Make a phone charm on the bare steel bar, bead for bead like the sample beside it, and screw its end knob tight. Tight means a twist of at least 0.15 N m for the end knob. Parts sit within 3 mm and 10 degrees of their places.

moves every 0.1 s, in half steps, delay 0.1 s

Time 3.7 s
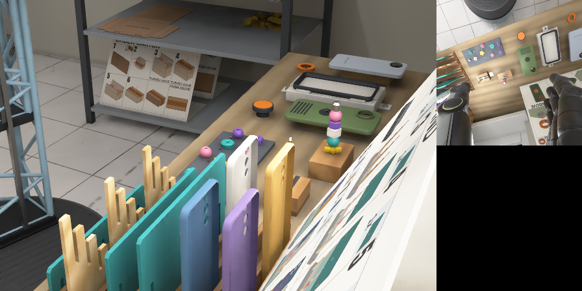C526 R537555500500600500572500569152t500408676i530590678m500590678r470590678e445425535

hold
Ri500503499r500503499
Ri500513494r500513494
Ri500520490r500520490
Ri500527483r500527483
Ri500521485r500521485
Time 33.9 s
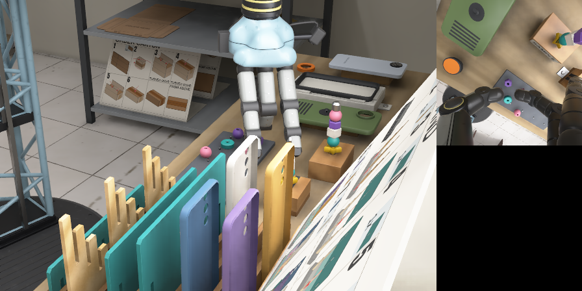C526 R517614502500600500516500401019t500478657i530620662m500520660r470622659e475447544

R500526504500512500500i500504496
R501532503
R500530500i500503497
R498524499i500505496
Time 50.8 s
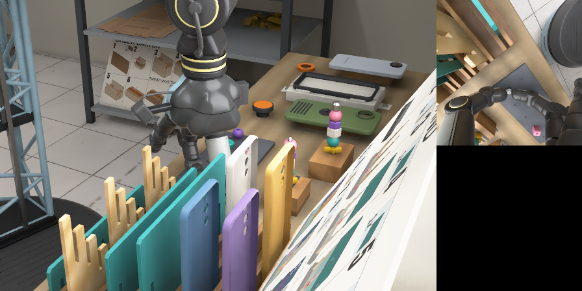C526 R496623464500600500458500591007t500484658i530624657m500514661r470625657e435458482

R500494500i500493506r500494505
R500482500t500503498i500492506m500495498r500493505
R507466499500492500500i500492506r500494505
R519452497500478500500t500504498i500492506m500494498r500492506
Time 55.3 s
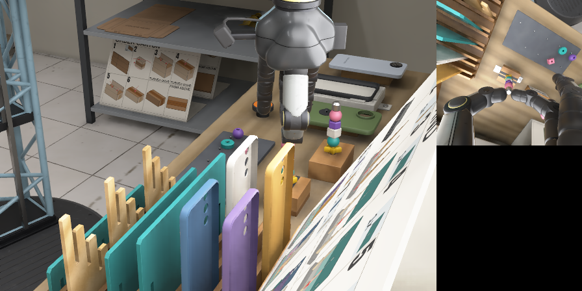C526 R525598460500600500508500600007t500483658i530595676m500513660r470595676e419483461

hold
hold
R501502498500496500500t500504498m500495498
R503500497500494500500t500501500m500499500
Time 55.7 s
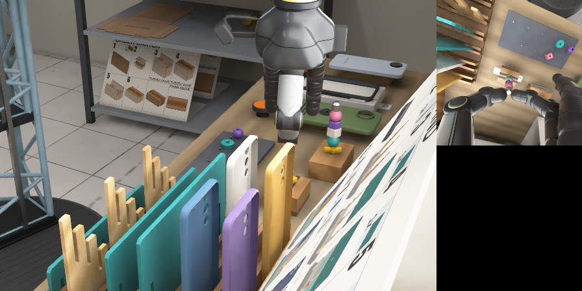C526 R525598460500600500514500599007t500483658i530595676m500513660r470595676e419483461

R503500497502486501500t500499500m500501500
R500500500504474500500
R500502500509454500500t500498500m500502500
R500500500513436501500t500498500m500502500e495544482
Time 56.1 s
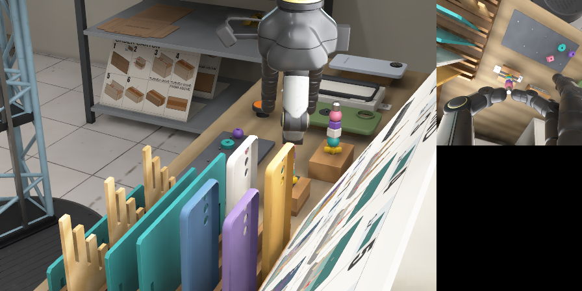C526 R525598460500600502503498600008t500483658i530595676m500514660r470595676e419485460

R503500499514428504500t500498500i500507497m500503500r500507497
R501502498513426506500i500517491r500518490
R500502500513424506500i500522486r500520489e522542494
R502500501512422507500i500519487r500519487
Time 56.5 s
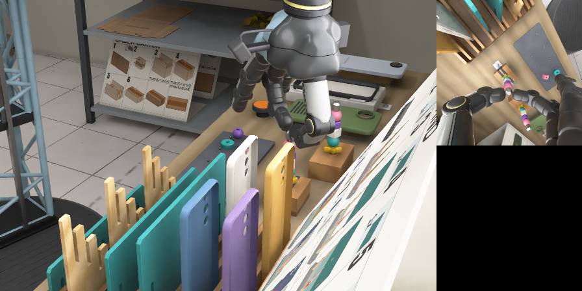C526 R525598459494599510454489588012t500481658i530603673m500517660r470602673e420494457

R502502501509418508500i500512491r500513490e537532505
R503500503505414509500i500507494r500508493
R501500503500410504500i500503497r500505496e527510508
R499498502499422502500i500503497
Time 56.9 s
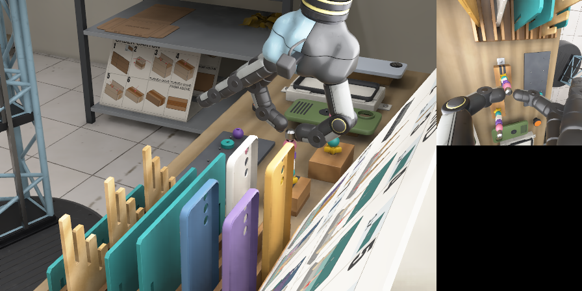C526 R525599460482598510413480544013t500481658i530622659m500517660r470622659e426501458

R499500502500456500500i500505496
hold
Ri500503497
hold
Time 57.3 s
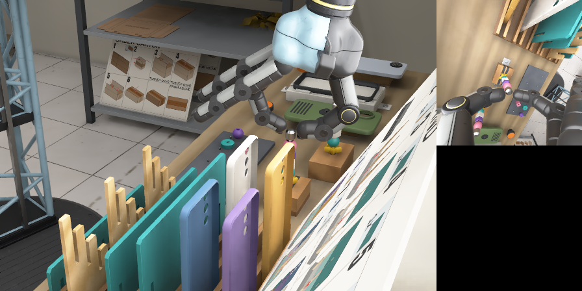C526 R525599460479598502403479510013t500481658i530624658m500517660r470624657e428501458

Rt500503500m500497500
R500500500500504500500t500505500m500495500
R500500500500506500500m500495500
R500500500500510500500t500504500m500495500
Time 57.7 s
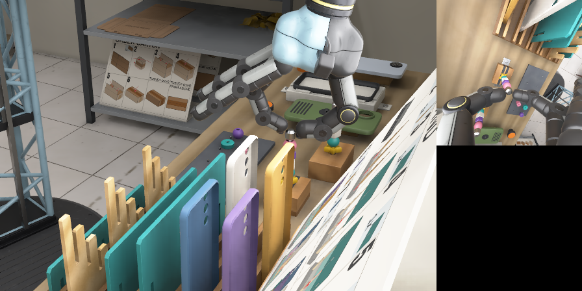C526 R525598460479598503403479511009t500483658i530625657m500515660r470624657e428501458

R500500500500526500500t500501499i500499501m500497498
R499500497499556502500t500502498i500494505m500493496r500494505e493504497
R500500496499582502500t500503497i500493506m500493495r500493506
R500500496500592500500t500505497i500492506m500491495r500492506e479498493
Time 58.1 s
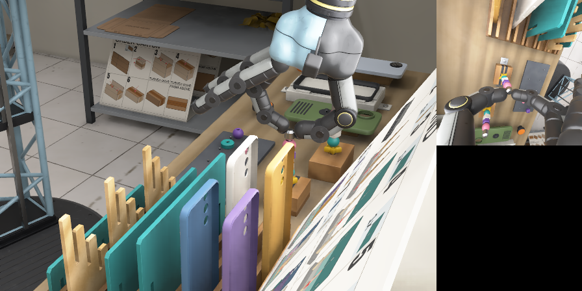C526 R525598460480598507408479533007t500484658i530623658m500514661r470623658e428501458

R499500497500592500500t500506497i500492506r500492506
R498500499500590500500i500492506m500490495r500492506e469490491
R498500499500590500500i500492505m500489494r500492505
R498500499500588500500t500507496i500492505m500488494r500492505e464482493
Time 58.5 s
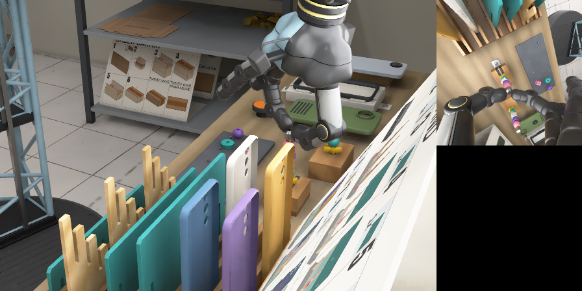C526 R526598460489598518449479584007t500484658i530613666m500514660r470613666e423499457

R496500498500588500500i500492505m500488493r500492505
R498500499501586498500t500508496i500492505r500492505
R497500501501584498500i500492505r500492504e466460503
R497500501500582500500e472460505
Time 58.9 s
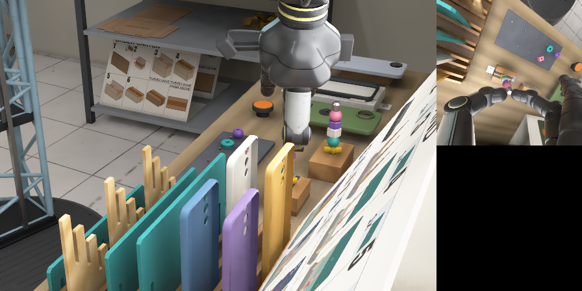C526 R526599459502598520511479597007t500484658i530603672m500514660r470603672e416493456

R497500501500580500500i500496502r500496502
R497500501500578500500m500487493r500497501
R497500501500578500500e493444521
R497500501498576499500i500498500r500498501
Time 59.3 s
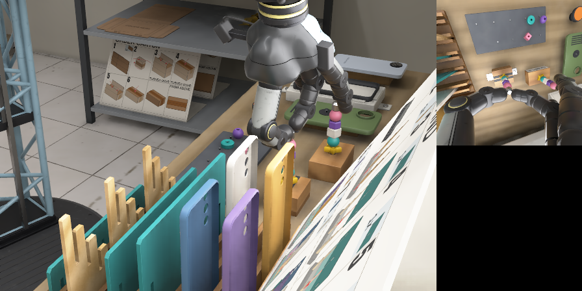C526 R525599459513598516565480573007t500484658i530597676m500514660r470597675e412482459

R497500501498574499500
R498500504500574500500e519440537
R498500504500574500500
R497500501500574500500
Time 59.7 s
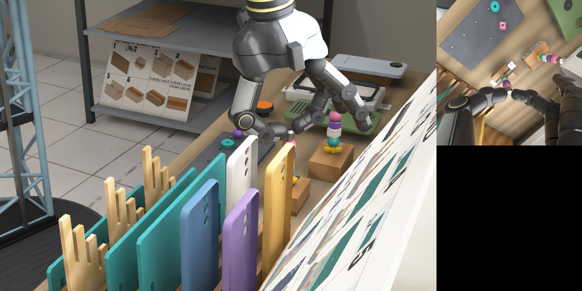C526 R525599460520598506594480527007t500484658i530595676m500514660r470595676e415469466

R499500502500574500500
R501500503498574499500e552446560
R501500503497574501500
R499500502499574502500
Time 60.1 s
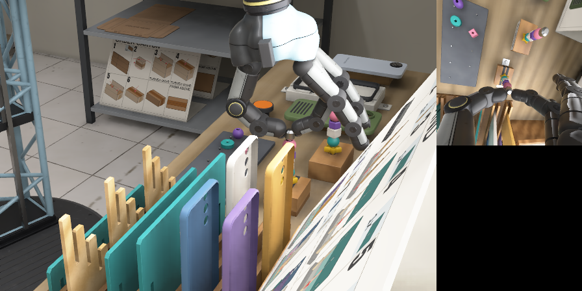C526 R525599460520598495594479473007t500484658i530595676m500514660r470595676e424457477

R502498501499558502500
R500498500498528499500
hold
hold
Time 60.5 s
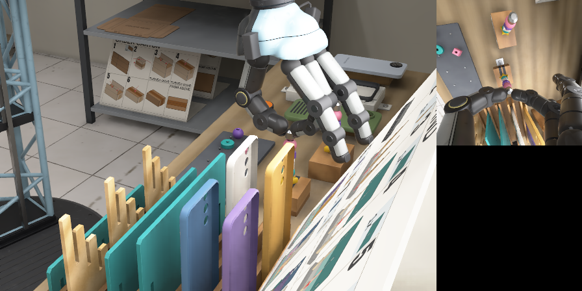C526 R525599460516598487575479438006t500484658i530595676m500514660r470595676e434450488

hold
R502500501499498502500t500504498m500493497
R501500498499494502500t500500501m500499500
R501500498500486500500t500499500m500501500
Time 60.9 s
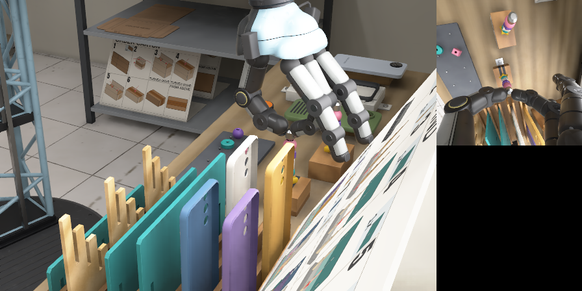C526 R525599460516598487576479438007t500484658i530595676m500513661r470595676e434450488

R499500497501474498500
R500500500502454501500t500498500m500502500e457528453
R499500497502436501500t500498500m500502500
R499500497501428498500t500497500i500505498m500503500r500505497
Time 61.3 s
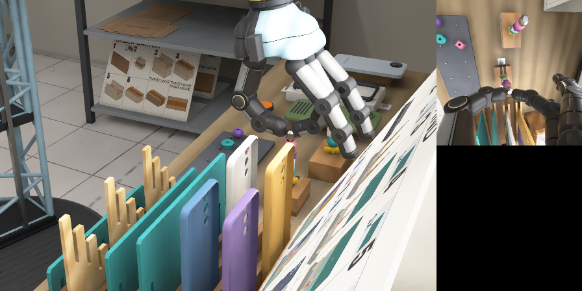C526 R526598460518598490587479455009t500483659i530595676m500515661r470595676e429453483

R499500497501426498500i500517491r500517491
R500500500501426498500t500499499i500520489r500520489
R501502498503428499500i500519488r500518488e453568442
R501500498502426501500i500513490m500500499r500511491
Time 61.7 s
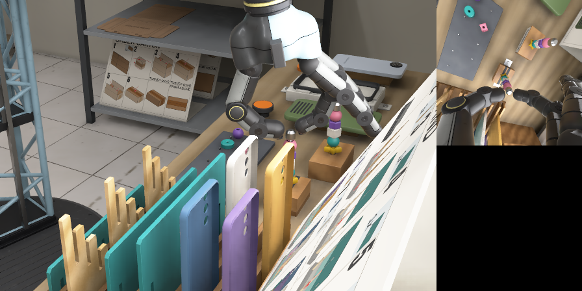C526 R526598460521598501598479507014t500480658i530610668m500517661r470610669e418464470

R501502498502424501500i500508493r500505496
R501502498501424498500i500505496r500506495e479566463
R501502498501424498500i500503497r500504497
R501500498500422500500i500505496r500505496e500560476
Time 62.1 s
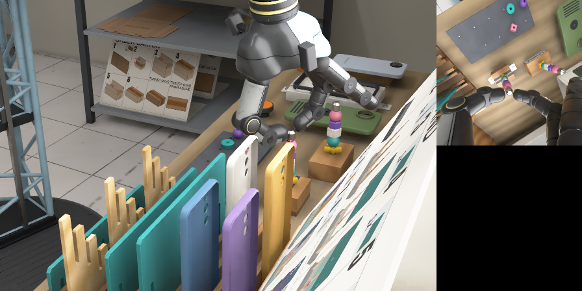C526 R525598459517598512578479558013t500480658i530620661m500517660r470618663e412478461

R504500502500420500500r500505496
R502502501500420500500r500505496
R502500501500418500500e526546492
R504500502500416500500
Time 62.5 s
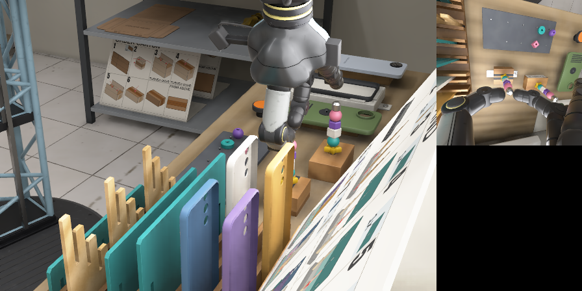C526 R525598459508598520532479592013t500480658i530625657m500517660r470623659e413490457

R502502501499416502500r500502498e533538499
R501502503499416502500
R503500503500414500500
R504500502500412500500e536518507
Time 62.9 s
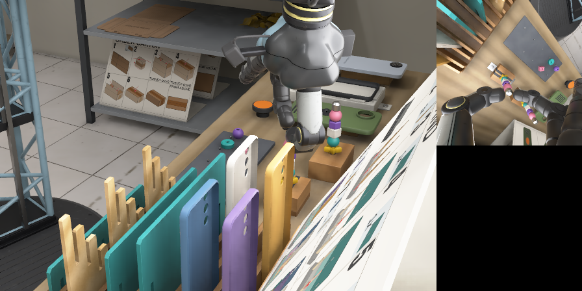C526 R525599459494598520471479593013t500480658i530625657m500517660r470623659e419498456

R503500503499410502500
R501500503499408502500e529512508
R500500504498406499500
R498502504498406499500
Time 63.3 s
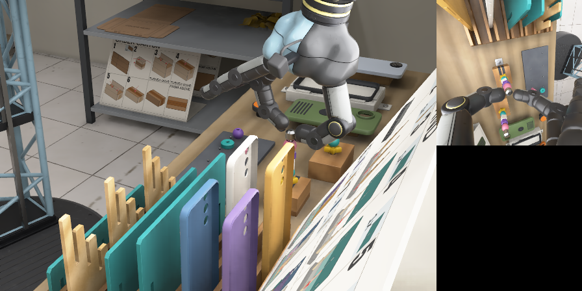C526 R525598459483598512419479554013t500480658i530625657m500517660r470623659e426501457

R501500503500432500500e511498505
R501500503499470502500
hold
hold
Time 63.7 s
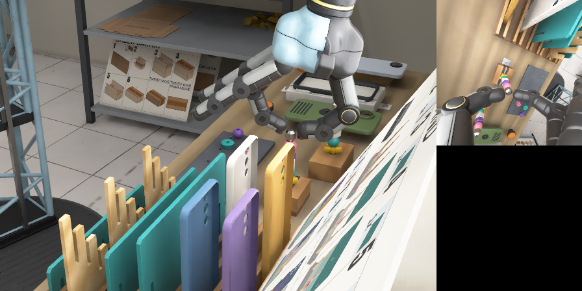C526 R525599460479598502403479510013t500480658i530625657m500517660r470623659e428501458

R502498501500504500500t500501500r500502498
R500498500500506500500t500504500m500496500
R500500500500510500500t500505500m500495500
R500500500500518500500
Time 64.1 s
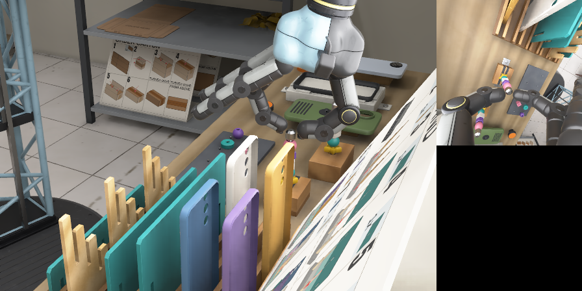C526 R525598460479598502403479512012t500481658i530625657m500516660r470622659e428501458

R501500498500546500500t500504500m500495500e491504496
R499500497500576500500t500500499i500499501m500497498r500502498
R497500497500592500500t500503497i500495505m500492495r500499500e477498492
R499502497500594500500t500505496i500493506m500489493r500495504
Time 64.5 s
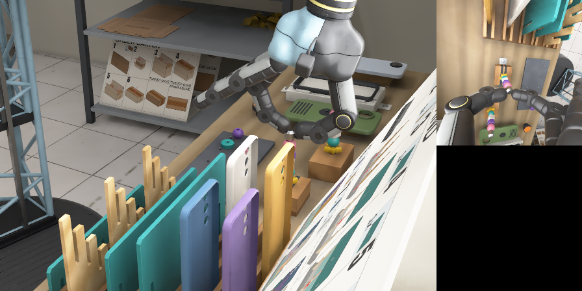C526 R526598460481598509412479543007t500484658i530625657m500514661r470622660e427501458

R499500497500594500500t500506496i500492507m500489493r500493505e469492491
R497500497500592500500t500507497i500491507m500488494r500494504
R496500498500590500500i500493505r500496503
R496500498500588500500i500494504e463476495
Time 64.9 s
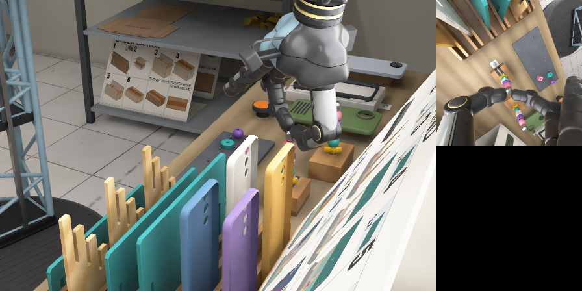C526 R526599459491598519461479590007t500483658i530615665m500514660r470609669e421499456

R498500499500586500500t500507496i500495503r500501499
R498500499501584498500i500495503m500488493
R497500501501582498500i500495503e470460504
R497500501500580500500i500494503
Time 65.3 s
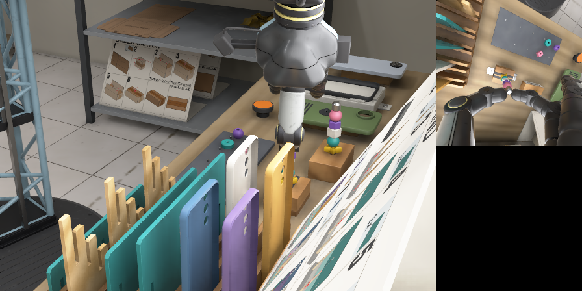C526 R526598459504598520523480595007t500484658i530607670m500513660r470605672e415492456

R496500500500578500500e484454512
R497500501500578500500i500496502
R497500501500576500500i500495502
R499500502498574499500e508442527
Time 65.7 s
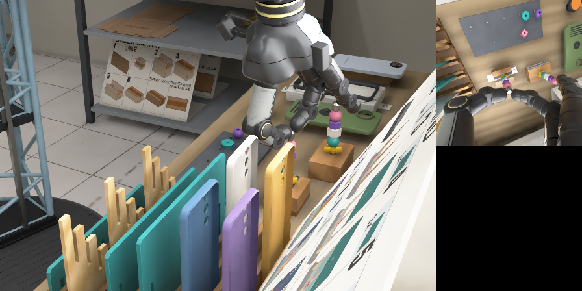C526 R525599459515598514573480566007t500484658i530601673m500513660r470603673e412481459

R499500502498574499500i500496502r500505497
R497500501500574500500i500497501
R499500502500574500500
R499500502498574499500
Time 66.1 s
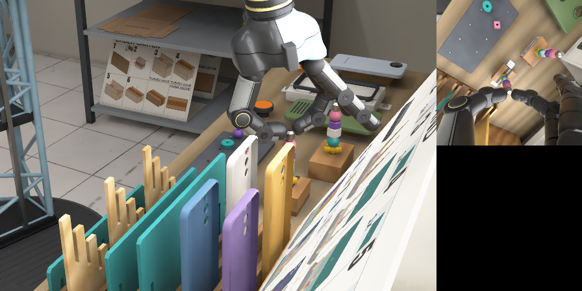C526 R526599459520598504596479517007t500484658i530596676m500513660r470606672e416468467

R499500502498574499500e549444557
R502500501500574500500
R502500501499574502500
R502500501499562502500
